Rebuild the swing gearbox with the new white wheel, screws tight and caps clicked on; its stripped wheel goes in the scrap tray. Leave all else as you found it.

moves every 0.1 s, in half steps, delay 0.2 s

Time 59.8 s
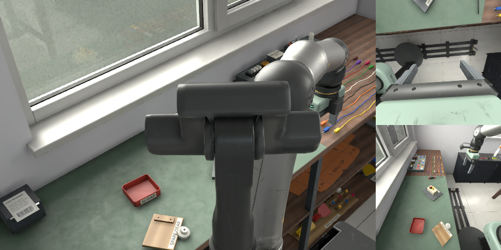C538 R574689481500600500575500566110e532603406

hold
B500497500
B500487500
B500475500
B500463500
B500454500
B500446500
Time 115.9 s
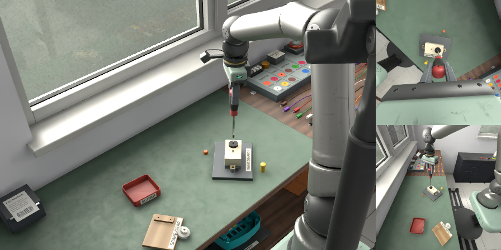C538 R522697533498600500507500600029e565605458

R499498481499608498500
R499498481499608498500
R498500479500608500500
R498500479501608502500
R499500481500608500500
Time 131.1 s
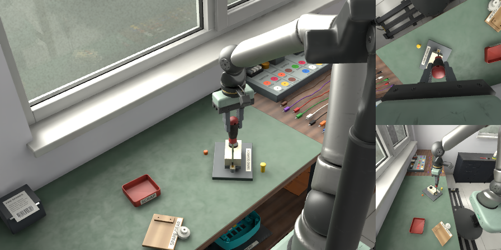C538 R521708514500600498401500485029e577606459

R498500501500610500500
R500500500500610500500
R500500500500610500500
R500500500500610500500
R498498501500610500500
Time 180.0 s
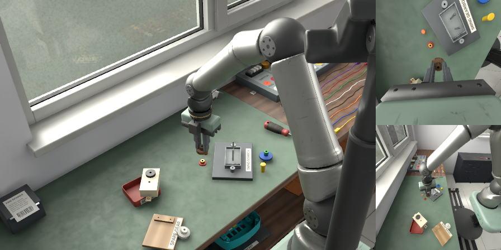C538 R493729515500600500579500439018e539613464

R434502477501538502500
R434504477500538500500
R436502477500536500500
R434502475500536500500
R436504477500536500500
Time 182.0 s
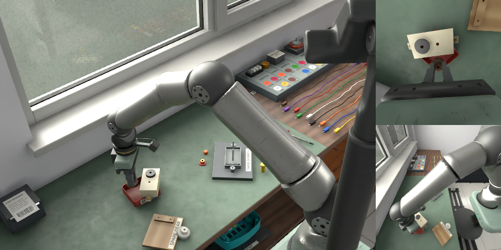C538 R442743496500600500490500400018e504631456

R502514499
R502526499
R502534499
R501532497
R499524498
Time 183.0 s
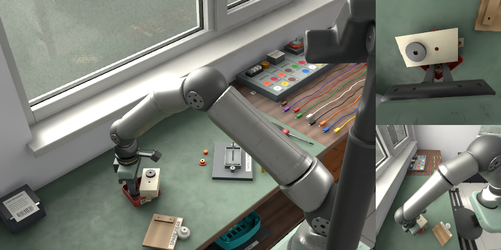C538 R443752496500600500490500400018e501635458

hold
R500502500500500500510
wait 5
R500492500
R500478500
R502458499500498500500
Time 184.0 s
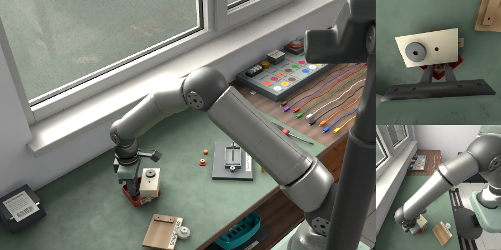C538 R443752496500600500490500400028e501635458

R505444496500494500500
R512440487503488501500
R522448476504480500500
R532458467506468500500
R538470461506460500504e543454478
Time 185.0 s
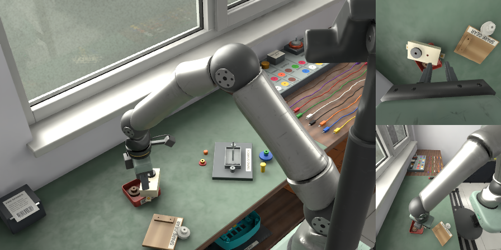C538 R456733482496600508535509407032e519614446

R542508455506456504500
R542510455506458504500
R541510453506458504500
R542510455504458505500
R541512453505456507500
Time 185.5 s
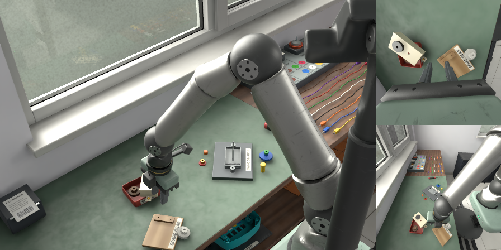C538 R468736470488599511570516430032e528607441

R541514453505456507500
R541518453502458506500
R535524460502464506500
R528528467502470504500
R517526478499482503500
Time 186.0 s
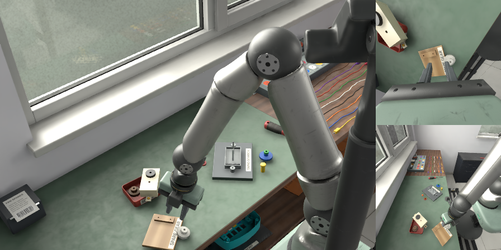C538 R480741456477597508592524468032e535604439

R509522490499492503500
R503512497
R500504500
hold
hold
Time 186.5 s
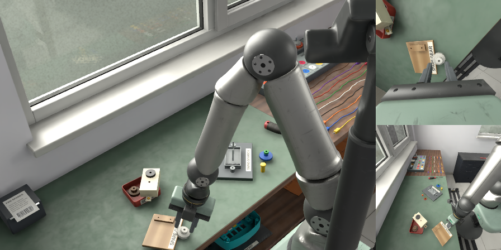C538 R483745453475597506594526477032e532605440

R501506502
R500514506500498500500
R499522507
R497526508500498500500
R495522504
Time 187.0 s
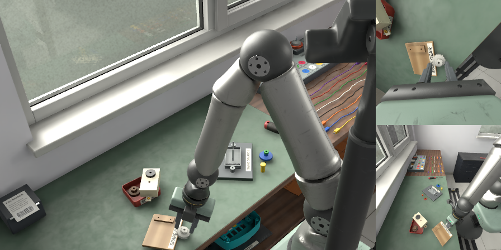C538 R482749454475597506594526478032e529607441

R499514503
R500506500
hold
hold
R500500500500500500482
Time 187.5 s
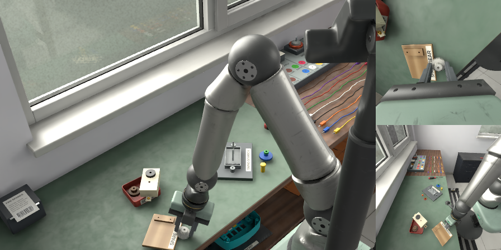C538 R482752454475597505594526478032e525609442

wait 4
R500500500500500500495
hold
hold
R501492502
R502482504
R509474516499500498500
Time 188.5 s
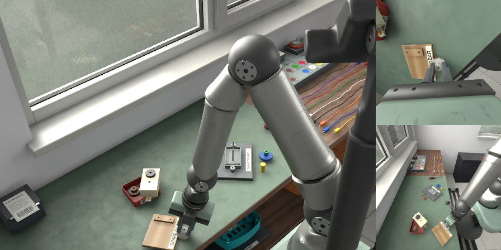C538 R482751455475597505594526478018e526609442

R517468530500498496500
R527466549500496496500
R536470561498496494500
R541472572497496493500
R546474580498496490500
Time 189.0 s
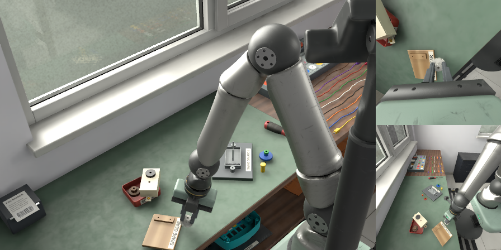C538 R488743465478597504595522480018e541605450

R548476586498496490500
R551478587499498492500
R551478587499496492500
R548478586498496490500
R548480586498496490500
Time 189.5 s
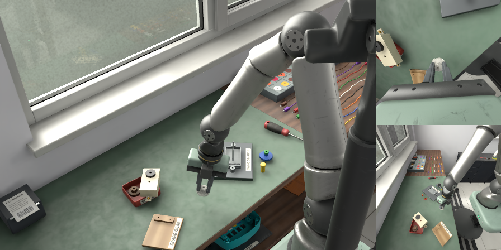C538 R500736486485599502597515483018e556606459

R550480585500496489500e530512526
R551482587501496491500
R549486588501496491500
R543494578499496492500
R538500566499496492500
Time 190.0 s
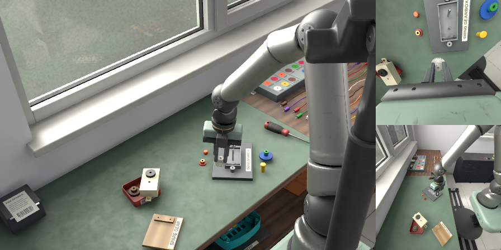C538 R514731510494600500599506487018e564609466

R530508551500498494500
R517516532500498496500
R509518516
R502518506
R500512500
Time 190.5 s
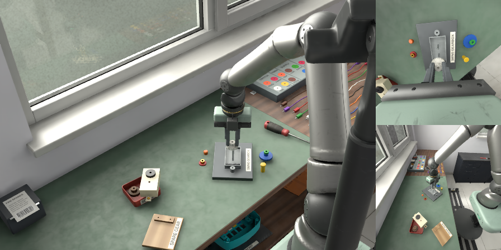C538 R522733524500600499600500490018e565614474

hold
R500500500
hold
hold
R500504500
R501508502
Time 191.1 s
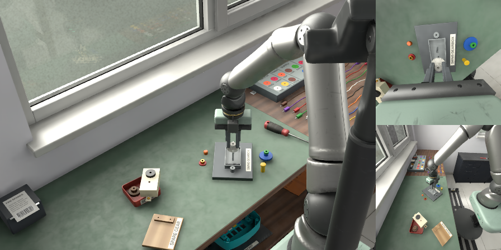C538 R522735525500600499600500490018e565615474

R501510502
R500510500
R500510500
R500510500
R500512500
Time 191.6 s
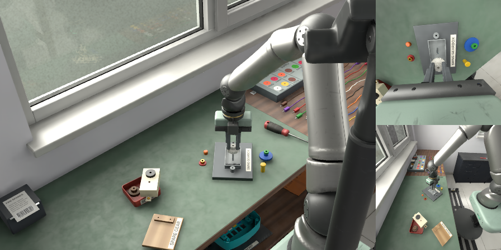C538 R522737525500600499600500490018e565616476

R499512498
R500512500
R500510500
R500510500
R500510500
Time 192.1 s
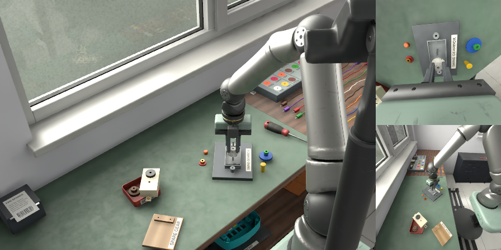C538 R522741525500600499600500490018e564617478

R500512500
R500512500
R500510500
R500510500
R500512500
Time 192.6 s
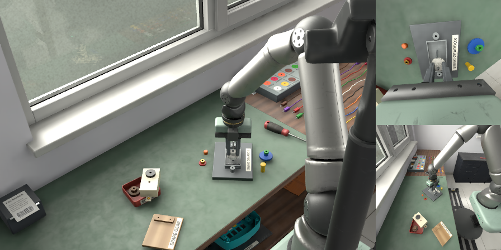C538 R522744525500600499600500490018e563619479

R500512500
R500510500e503506507
R500510500e503506507
R500510500e500506506
R499510498
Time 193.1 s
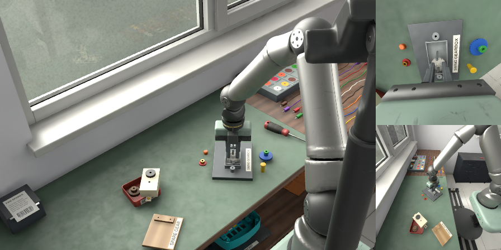C538 R522747525500600499600500490018e563620481

R500506500
hold
R500502500
hold
R500502500500500500513
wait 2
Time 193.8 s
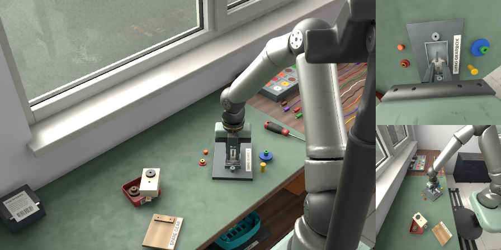C538 R522748525500600500600500490021e563621482

hold
R500492500
R500482500
R500462500
R500448500
R502446499
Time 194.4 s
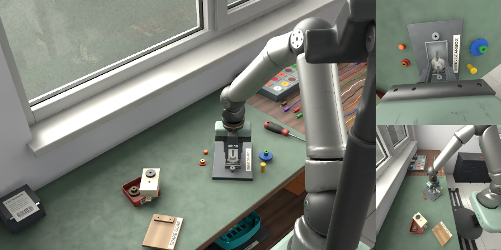C538 R522744525500600499600500490031e564619480

R505452502
R517464504
R533480506500500500525
R554494510
R571506514e539500499
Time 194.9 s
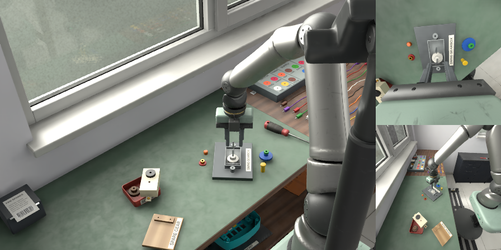C538 R526732526500600500600500490043e567613473

R580520517
R583530518
R568536513
R547538509
R524532505
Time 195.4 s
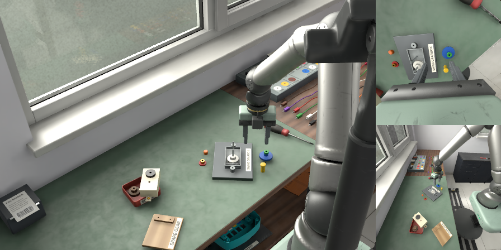C538 R546738530500600500600500490056e577615474

R510522502
R502512499
hold
hold
R501510502500500500497
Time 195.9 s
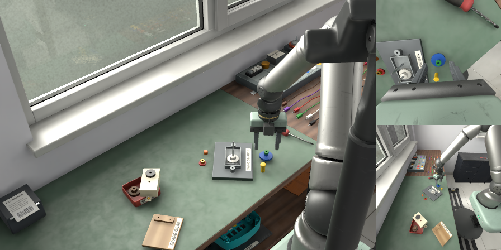C538 R550744530500600500600500490056e578618477

R501520502500500500496
R498532501
R499540498
R500532500
R500520500
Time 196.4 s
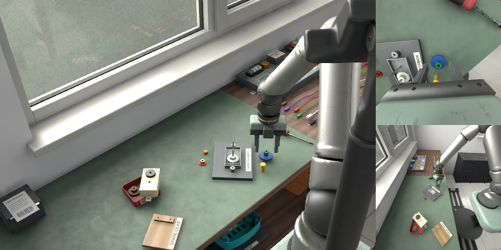C538 R550750530500600500600500490052e577621481

hold
hold
R502500499500500500497
R500500500500500500496
R500500500
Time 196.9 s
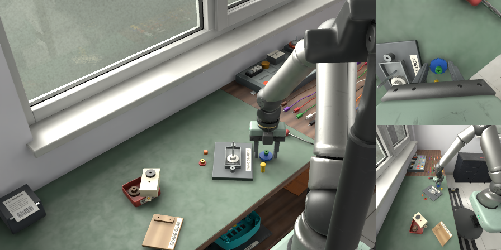C538 R550753530500600500600500490050e577622483

R500500500500500500497
hold
R500500500500500500497
hold
hold
hold
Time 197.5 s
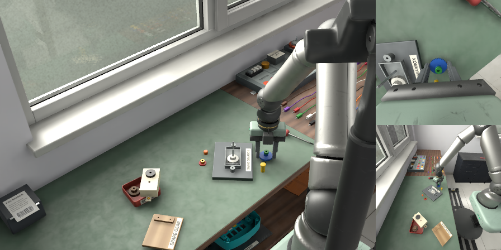C538 R550753530500600500600500490043e577622483

hold
R500494500500500500493
R498486501
R494472500e507488486
R484462502
R470452501
R454446504
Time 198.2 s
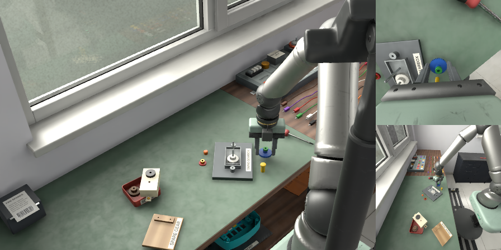C538 R547746531500600500600500490042e577620480

R441444505
R431446507
R433454506
R442464507
R455478506
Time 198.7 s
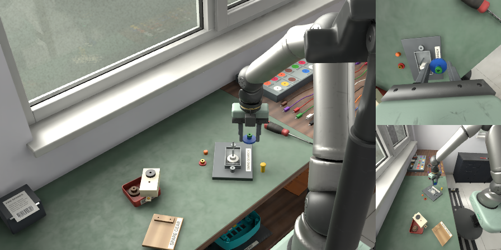C538 R532732532500600500600500490042e570615475

R462490503
R475506502
R486516502
R494518502
R498514501e505508511
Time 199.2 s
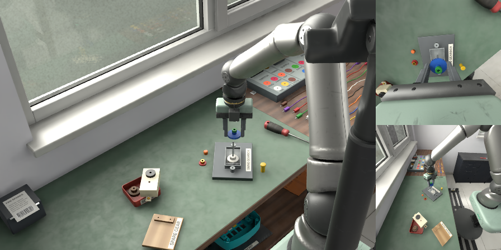C538 R523732533500600500600500490042e566616477

R500508500
hold
hold
R500500500
hold
R500504500
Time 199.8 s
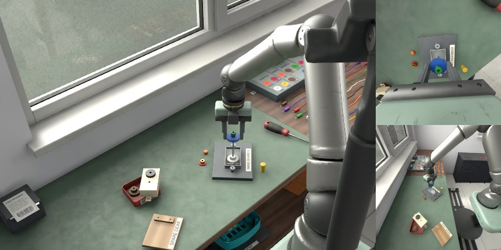C538 R523733533500600500600500490042e566617478

R500508500
R500510500
R500510500
R500510500
R500512500
R500512500
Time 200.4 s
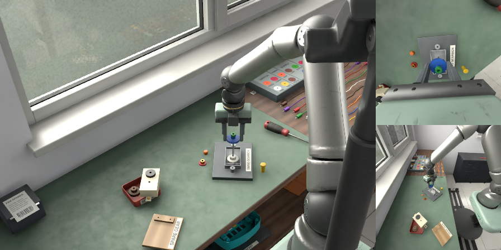C538 R523735533500600500600500490042e566618480

R500510500
R500510500
R500510500
R500510500
R502510499
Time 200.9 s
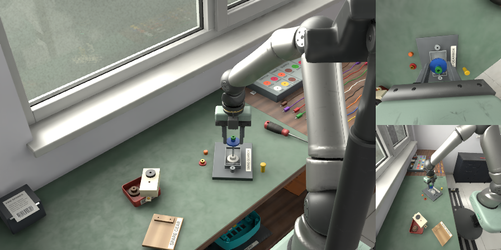C538 R523739533500600500600500490042e565620481

R502512499
R500512500
R500510500
R500510500
R500510500
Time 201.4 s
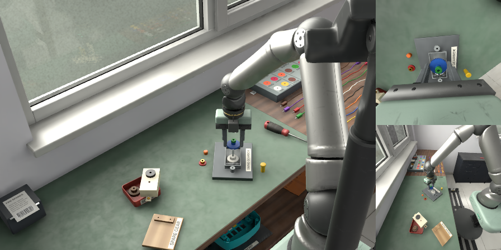C538 R523742533500600500600500490042e565621483

R500510500
R500510500
R500510500
R500510500
R500510500
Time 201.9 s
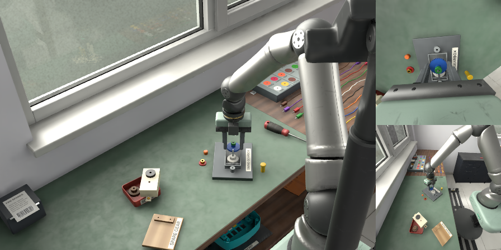C538 R523745533500600500600500490042e564622484

R500512500
R500510500
R500510500
R500508500
hold
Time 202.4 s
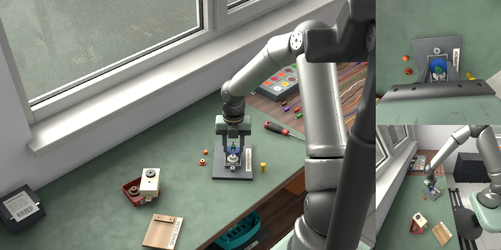C538 R523747533500600500600500490042e564624485

R500504500
hold
R500500500
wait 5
R500500500500500500513
hold
hold
